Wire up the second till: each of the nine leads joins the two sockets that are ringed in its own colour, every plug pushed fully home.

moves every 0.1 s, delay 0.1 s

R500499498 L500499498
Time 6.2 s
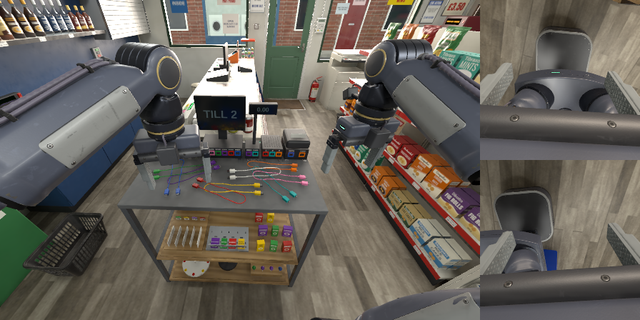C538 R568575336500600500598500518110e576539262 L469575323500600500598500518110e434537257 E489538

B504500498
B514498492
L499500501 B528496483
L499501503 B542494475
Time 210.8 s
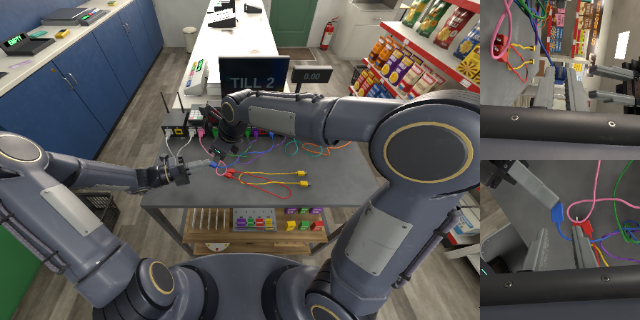C552 R484619346470594515545500589027e552535283 L476631349595500530500400500012e401563296 E500552

R496500500
L501499499
hold
hold
hold
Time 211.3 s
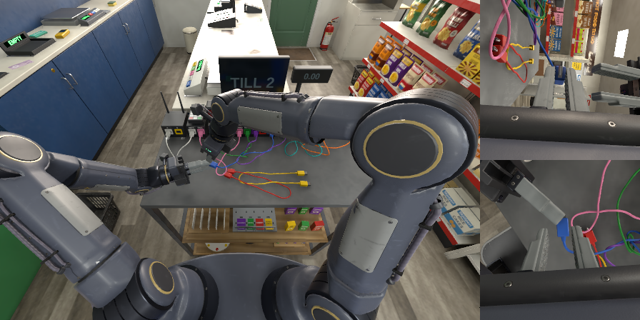C552 R480619346470594515545500589027e549536285 L476631349596500529500400500012e400563297 E500552

R502499499 L502499499
R503499499
hold
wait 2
R505507498
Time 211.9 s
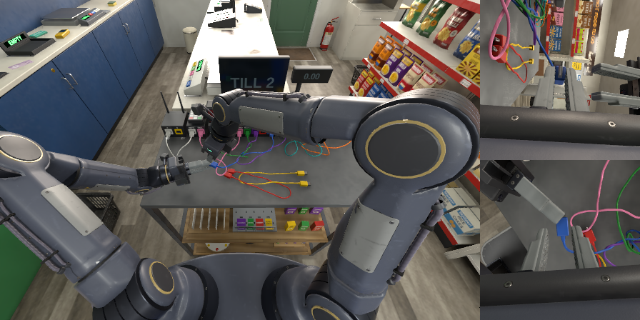C552 R480619346470594515545500589027e550536285 L476631349596500529500400500012e401563297 E500552

R508514498
R506519499
R501521500
R498520501
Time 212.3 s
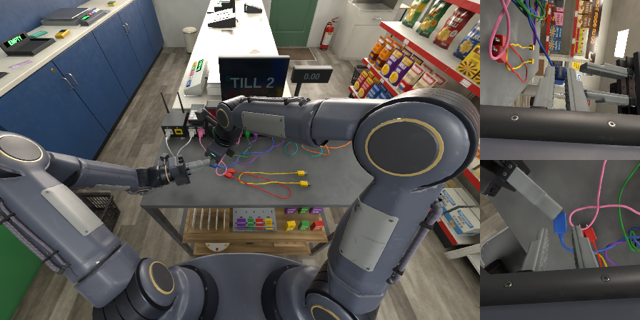C552 R482623346470594515546500589027e550536286 L476631349596500529500400500012e401563297 E500552

R496517502
R497510501
hold
hold
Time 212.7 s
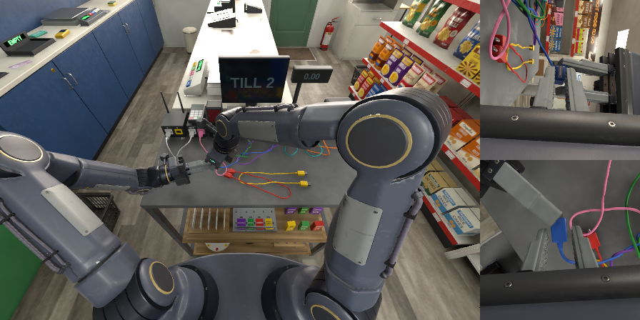C552 R481631347470594515545500589027e547538290 L477631349596500529500400500012e401563297 E500552

R501499499501500500473
hold
hold
L501499498
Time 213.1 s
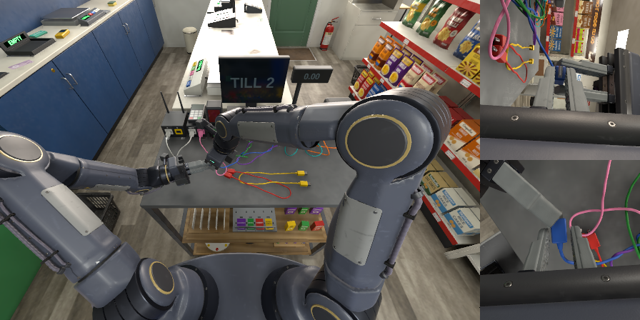C552 R480631347470594516545499589018e547538289 L476631349596500529500400500012e401563297 E500552

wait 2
L501499498500500500512
hold
R501499500500501500500
hold
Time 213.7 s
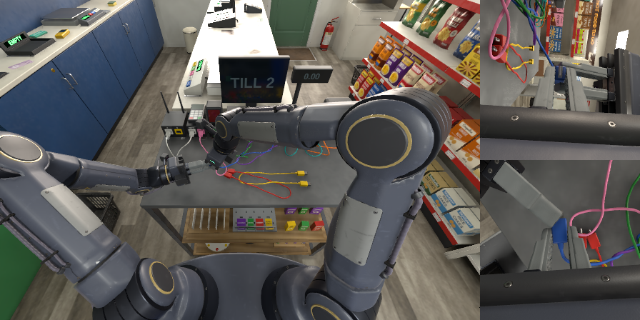C552 R480631347470594516545500589017e547538289 L477631349595500530500400500012e401563297 E500552

hold
hold
L495499498
L485498495
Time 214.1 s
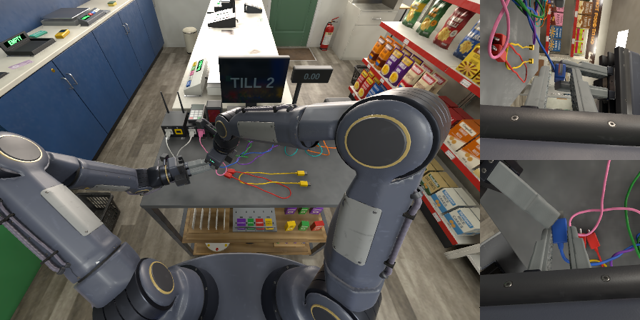C552 R481631347470594516546500589017e547538289 L476631348596500530500400500024e401563297 E500552

R507499499500502501500 L472497490498500502503
R517499501500505501500 L459495486494500504500
R532498503500509500500 L456493485488500510500
R546497506500513500500 L461491487480501518500
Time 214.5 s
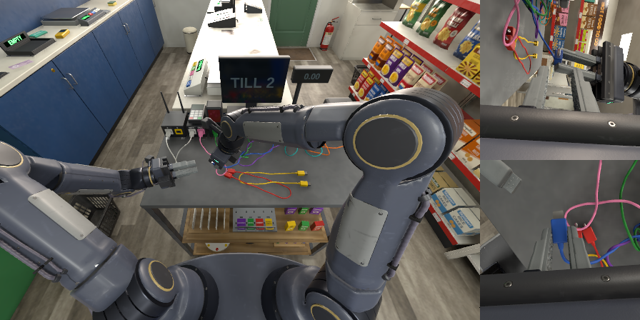C552 R485631348470594517550500586017e549537288 L462630344595506530504400507027e400559290 E500552

R557498508500516500500 L467489490477501525504
R560498509500517500500 L472490492480501530500
R559499510500517499500 L474492494485502533500
R558499512500517499500 L473494496490504535500
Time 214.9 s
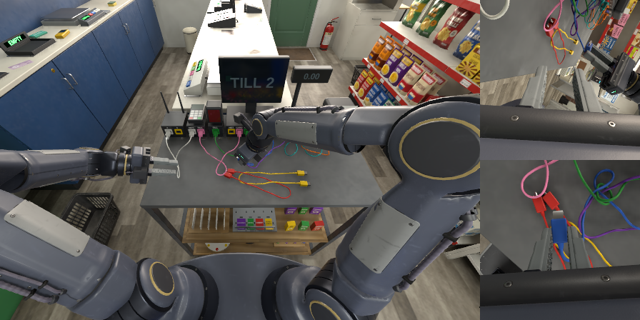C552 R508631352475594524569500572017e559535282 L448626340585549520540415534031e410544275 E500552

R557500514500516500500 L472497498496505535500
R556501516500516500500 L471499500501507535500
R556501518500516500500 L470500502505508535500
R554501519500515500500 L470501503509510534500
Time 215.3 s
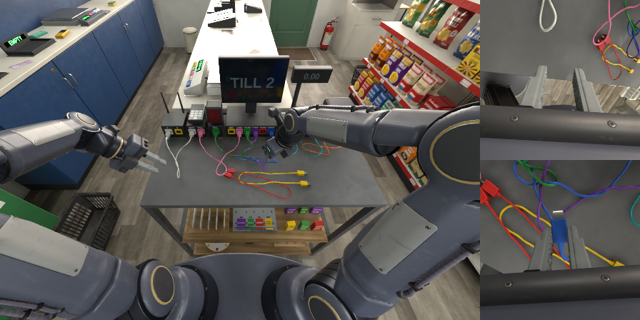C552 R533631358481594529584500554017e566535279 L436625340550585513579448532031e418537266 E500552

R552503519500515499500 L470502503513512532500
R552503520500514499500 L471502504515514531500
R550503520500513500500 L475502504515514526500
R547503519500512500500 L482501503512511519500
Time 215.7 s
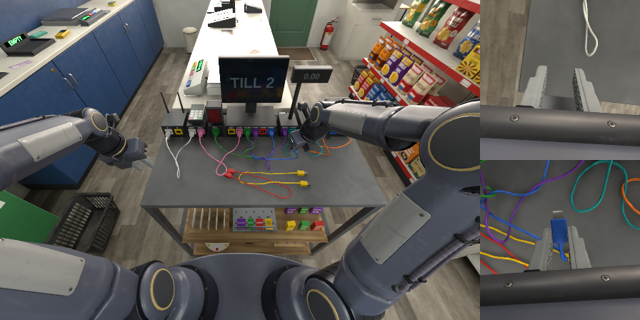C552 R552632366487594532593500537017e570536281 L424626342515596523598482512031e422535258 E500552

R545503519501512499500e501507515 L488501501508507512500
R543503518501511499500e501507516
R540503517501509500500e504509516
R539503516500508500500 L500500498500500500500
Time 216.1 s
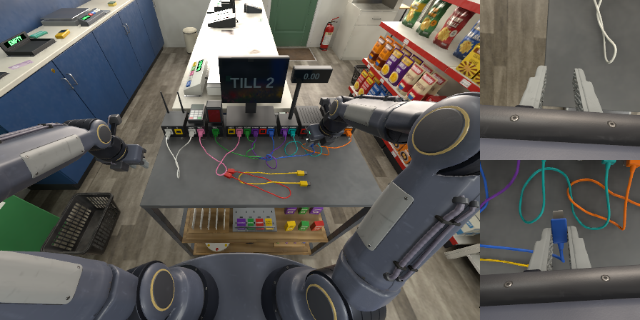C552 R574634375494594534598500518017e571539287 L419626343500594534600500500031e422534254 E500552

R538503516500507500500
R535502515500506500500 L500499499
R533503514500505500500
R533503514501504499500
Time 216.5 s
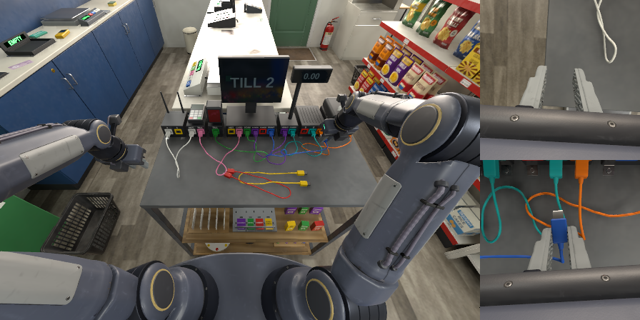C552 R590635382496594534600501508017e574544294 L419626343500594534600500500031e422534253 E500552

R532504513501504499500
R531505513501504500500
R529509513500504500500
R527515512500503499500
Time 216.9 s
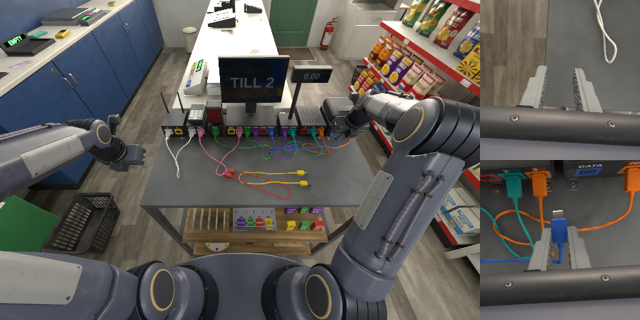C552 R603638388499594534600501503017e578549300 L419626343500594534600500500031e422534253 E500552

R521519510501502499500
R514519506501501500500
R508515503
R504507501
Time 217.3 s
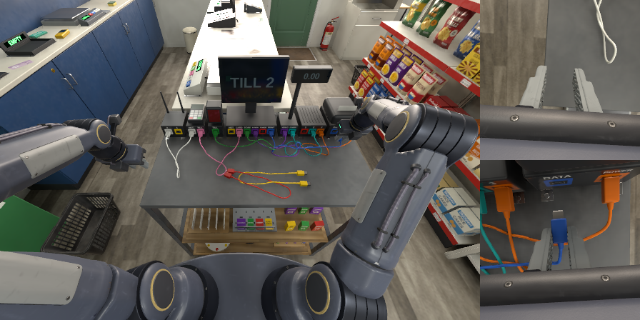C552 R611645392500594535600500500017e582556306 L419626343500594534600500500031e422534253 E500552

hold
hold
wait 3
R499499499 L499500499
R498499499
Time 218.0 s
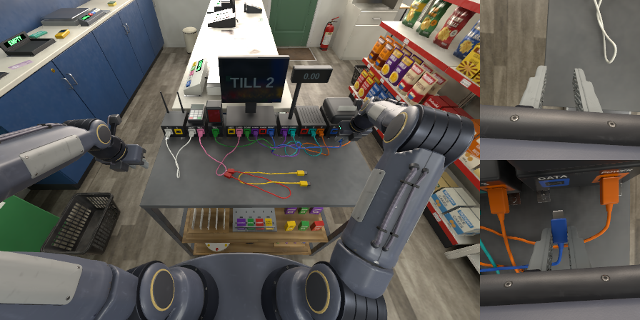C552 R612647392500594535600500500017e583558307 L419626343500594534600500500031e422534253 E500552

R499499499
hold
L500499499
R500499501
R500500507
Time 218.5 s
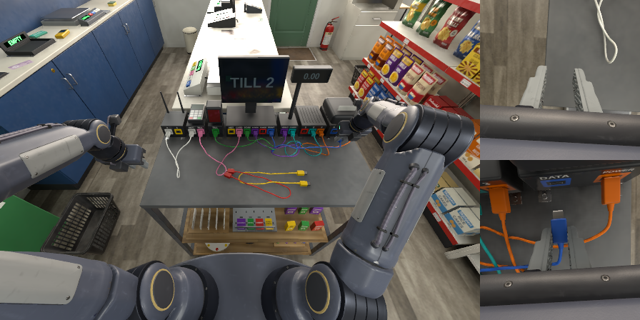C552 R611647392500594535600500500017e583558307 L419626343500594534600500500031e422534254 E500552

R501502514
R501502516
R501500516
R500499515
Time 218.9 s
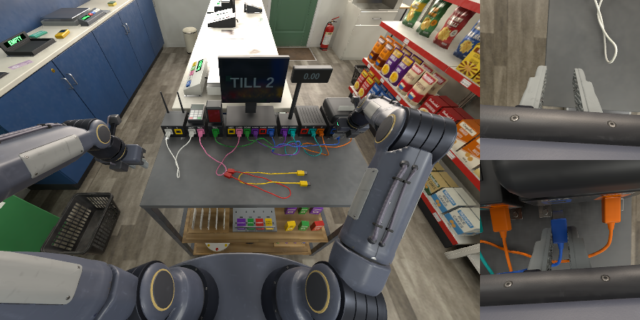C552 R611648398500594534600500500017e583562311 L419626343500594534600500500031e422534253 E500552

R500499515501500500500
R500499516503500499500
R500500520505500499500
R501499517
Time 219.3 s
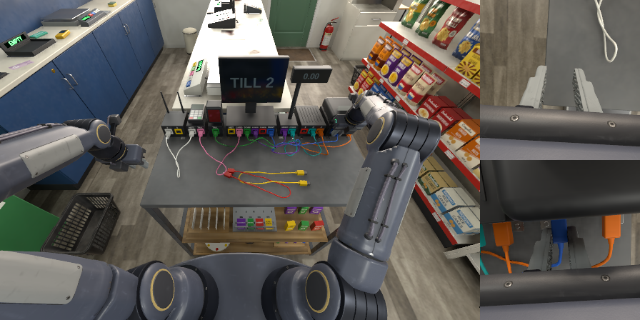C552 R612648403500594534600500500017e583566316 L419626343500594534600500500031e423534254 E500552

R501499515
R501499515
hold
R501499514
R501499507503500499500
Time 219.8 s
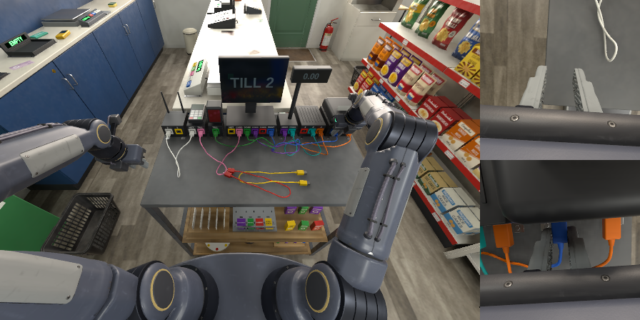C552 R612648404499594534600501500017e583567317 L419626344500594535600500500031e423534255 E500552

R501499501501500499510
R500499500501500499509
hold
hold
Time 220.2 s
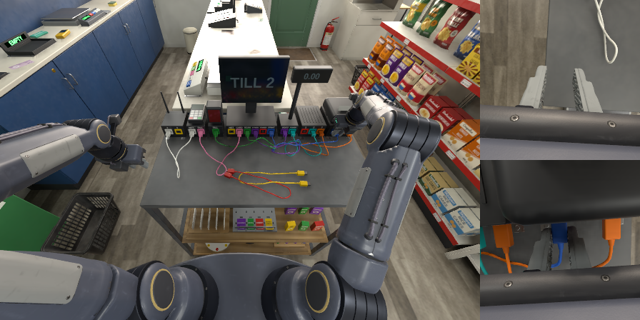C552 R612647403500594534600500500024e582566315 L419626343500594534600500500031e422534254 E500552

R500497497
R500489494
R498481491500501500500
R491476483500508500500
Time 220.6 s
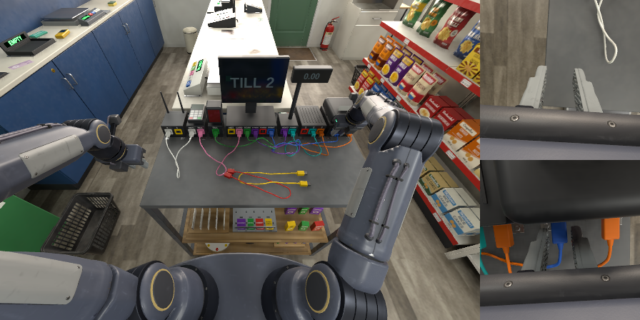C552 R612647402500594534600500500026e582564314 L419626343500594534600500500031e422534253 E500552

R482478475500517500503
R471486468500527500500
R464497465500534500500
R460502463500537500500e446476486
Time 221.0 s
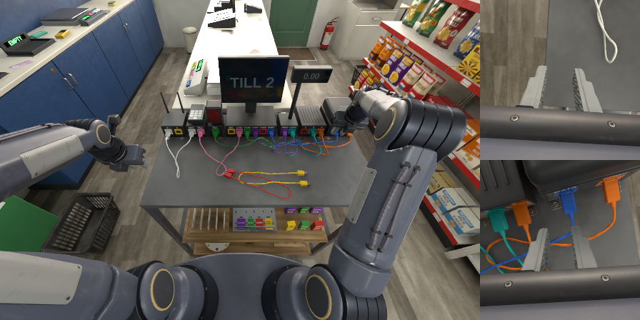C552 R606638395506594534599500483026e574552306 L418626343500594534600500500031e422534253 E500552

R462502463499536500500e444483489
R461502463499537500500
R462502463500537500500
R462502463500537500500
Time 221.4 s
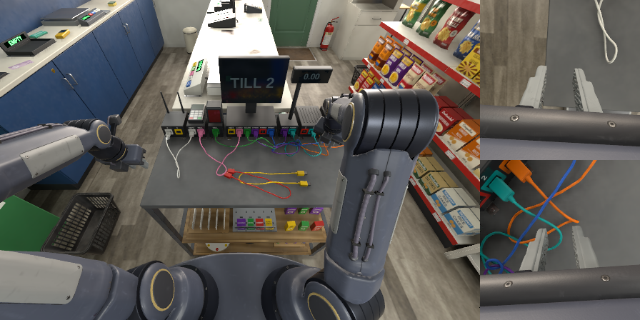C552 R590639379522594526576500436029e551544300 L419626343500594534600500500031e422534254 E500552

R462502463500537500503
R463503464499536500500
R465503467499533500500
R472502474500526500500
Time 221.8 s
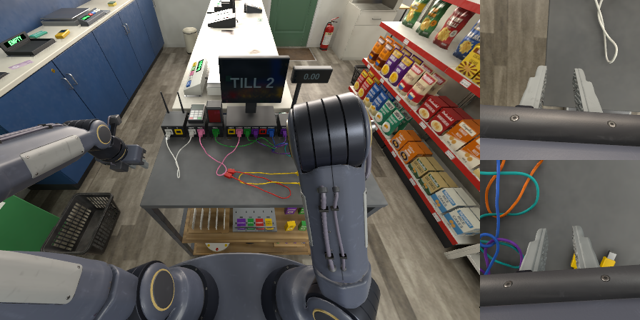C552 R574640364532594512532501405029e529544294 L419626343500594534600500500031e423534254 E500552

R481501481500518500500
R491500490500510501500
hold
hold
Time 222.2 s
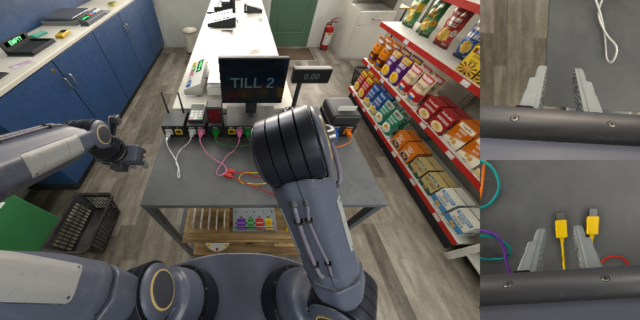C552 R563641354535594500498500400032e519546291 L419626343500594534600500500031e423534254 E500552

hold
hold
R501508499500500500496
R501517499
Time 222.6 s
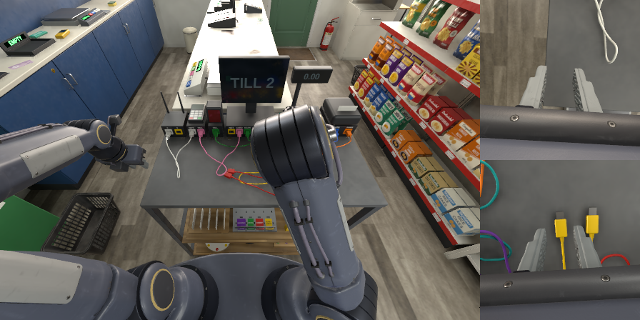C552 R563641354534594499497500400032e520546291 L419626343500594534600500500031e423534254 E500552

R501524499
R501526499
R501523499
R501517499
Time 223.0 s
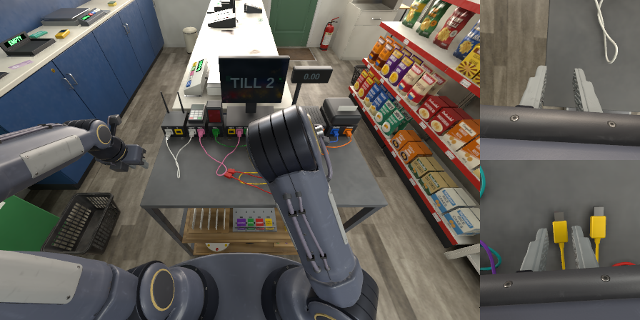C552 R563652354534594499497500400028e518550296 L419626343500594534600500500031e423534254 E500552

R501509499
hold
hold
R501500499500500500472
hold
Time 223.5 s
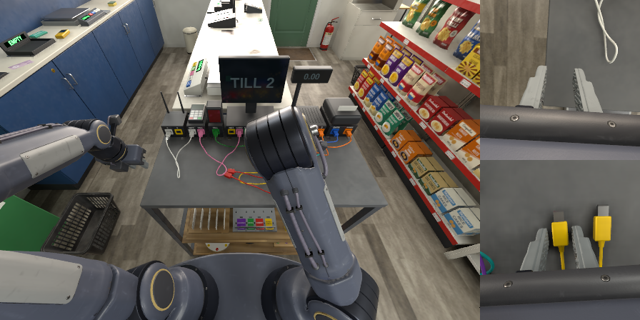C552 R563655354534594499497500400028e518552298 L419626343500594534600500500031e423534254 E500552

hold
R500499499
hold
hold
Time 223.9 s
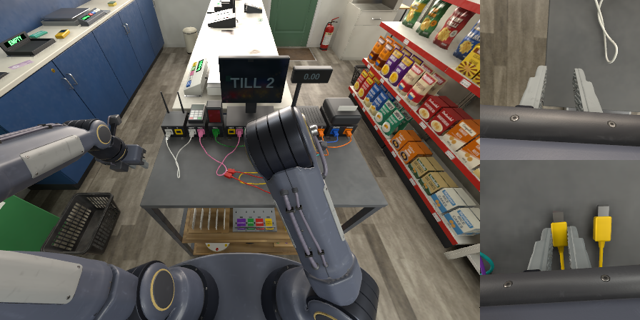C552 R563655354534594499497500400017e518552298 L419626343500594534600500500031e423534254 E500552

hold
hold
R501489499
R500478500500499500500
R494466502500495500500
